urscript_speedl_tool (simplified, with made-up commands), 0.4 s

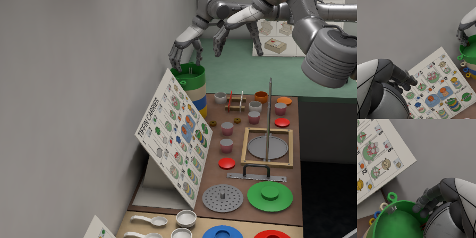R -13 729 1544, 0 100 0, -91 0 -41, 65, tips 12 10 134, 25 92 136, 6 92 135, -11 93 131. L 143 554 1254, 0 100 0, 98 0 -20, 104, tips 9 10 133, 25 -112 135, 6 -113 135, -11 -113 131. Base. Camera 950, -4 53 85, 100 7 0

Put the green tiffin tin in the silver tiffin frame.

right: speedl(in_tool([0.000, 0.000, 0.079, 0.02, -0.01, -0.02]), a=5)
right: rq_move(19)
right: set_thumb([-0.006, -0.034, 0.000])
right: set_index([0.000, 0.034, 0.000])
right: set_middle([0.000, 0.035, 0.000])
right: set_ring([0.000, 0.034, 0.000])
left: speedl(in_tool([0.000, 0.000, 0.000, 0.00, 0.00, 0.00]), a=5)
left: rq_move(0)
left: set_thumb([0.000, 0.000, 0.000])
left: set_index([0.000, 0.000, 0.000])
left: set_middle([0.000, 0.000, 0.000])
left: set_ring([0.000, 0.000, 0.000])
set_base([0.000, 0.000, 0.000])
